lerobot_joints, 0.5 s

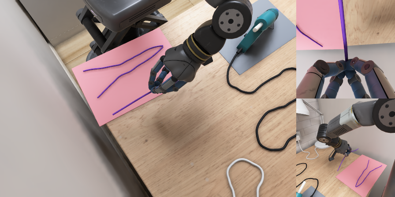R joints -93 42 79 -42 74 74, 142 438 991, 65 -9 -76, 63 62 47, 0, tips 0 -5 122, 6 0 122, 0 5 124, -6 0 125. Torso joints 224. Camera 271 598 1515, -18 -26 -95, -82 57 0
{"j1.pos": -93.4, "j2.pos": 41.8, "j3.pos": 79.3, "j4.pos": -42.1, "j5.pos": 73.6, "j6.pos": 74.4, "grip.pos": 0, "thumb_x.pos": 0.0, "thumb_y.pos": -5.3, "thumb_z.pos": 121.7, "index_x.pos": 6.4, "index_y.pos": 0.0, "index_z.pos": 122.3, "middle_x.pos": 0.0, "middle_y.pos": 4.7, "middle_z.pos": 124.5, "ring_x.pos": -5.8, "ring_y.pos": 0.0, "ring_z.pos": 124.9, "t1.pos": 223.7}

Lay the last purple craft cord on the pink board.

{"j1.pos": -91.9, "j2.pos": 36.4, "j3.pos": 103.0, "j4.pos": -46.3, "j5.pos": 61.7, "j6.pos": 89.4, "grip.pos": 0, "thumb_x.pos": 0.0, "thumb_y.pos": 20.8, "thumb_z.pos": 99.5, "index_x.pos": -30.8, "index_y.pos": 0.0, "index_z.pos": 85.1, "middle_x.pos": 0.0, "middle_y.pos": -35.5, "middle_z.pos": 80.3, "ring_x.pos": 35.4, "ring_y.pos": 0.0, "ring_z.pos": 79.7, "t1.pos": 223.7}
